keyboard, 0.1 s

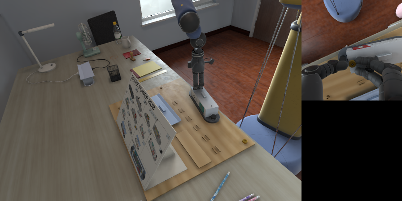R 183 624 817, 0 100 -6, -6 -6 -100, 18, tips 0 -21 158, 15 19 160, -15 19 160. Camera 707, -9 65 76, 99 13 0

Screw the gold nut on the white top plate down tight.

> f1 q10 x1
